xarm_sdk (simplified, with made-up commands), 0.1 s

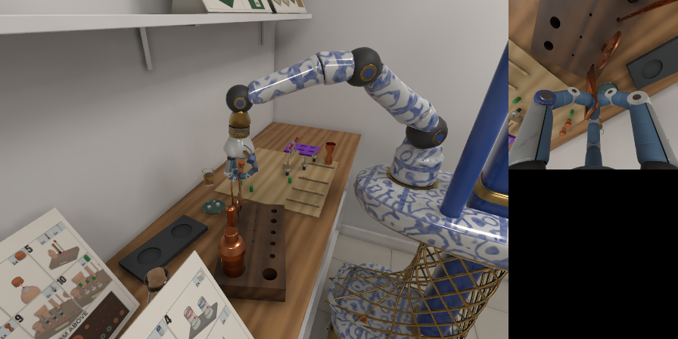R 504 402 172, 6 1 -100, 87 49 6, 0, tips 0 -10 132, 6 4 132, -6 4 132. Base. Camera 44 969 616, 50 -71 -49, -82 -57 -1
arm.set_servo_cartesian([504.2, 402.0, 172.4, 176.5, 1.3, 119.5])
arm.set_gripper_position(2)
arm.move_thumb(0.0, -10.1, 131.9)
arm.move_index(5.9, 4.3, 131.5)
arm.move_middle(-5.6, 4.2, 131.9)
base.move(0.0, 0.0, 0.0)

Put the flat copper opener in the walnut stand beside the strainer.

arm.set_servo_cartesian([505.3, 402.6, 165.1, 176.0, 1.8, 119.5])
arm.set_gripper_position(3)
arm.move_thumb(0.0, -2.3, 126.9)
arm.move_index(-3.3, -2.0, 123.7)
arm.move_middle(3.2, -1.8, 124.1)
base.move(0.0, 0.1, 0.0)
